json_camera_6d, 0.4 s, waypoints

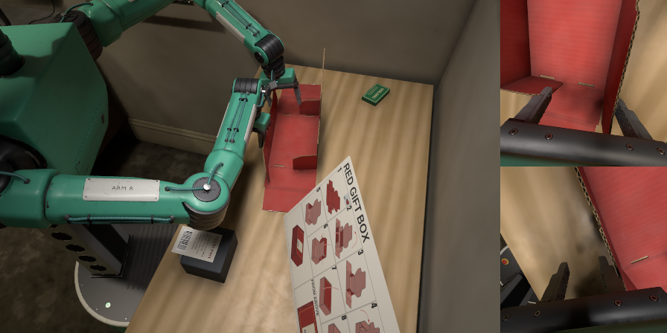R 10 -80 1129, 8 61 79, 91 28 -31, 45. L 118 -224 1212, 30 61 73, -93 0 38, 92. Base. Camera 905, -8 -60 -80
{"right": {"position": [0.010, -0.080, 1.129], "rotation": [0.411, -0.741, 0.531, 0.908, 0.281, -0.311], "gripper": 0.045}, "left": {"position": [0.118, -0.224, 1.212], "rotation": [-0.230, 0.792, -0.566, -0.926, 0.000, 0.377], "gripper": 0.092}, "base": [0.000, 0.000, 0.000]}

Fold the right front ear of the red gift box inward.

{"right": {"position": [0.009, -0.089, 1.129], "rotation": [0.410, -0.743, 0.529, 0.908, 0.278, -0.314], "gripper": 0.045}, "left": {"position": [0.117, -0.223, 1.214], "rotation": [-0.231, 0.792, -0.565, -0.931, -0.011, 0.365], "gripper": 0.092}, "base": [0.000, 0.000, 0.000]}
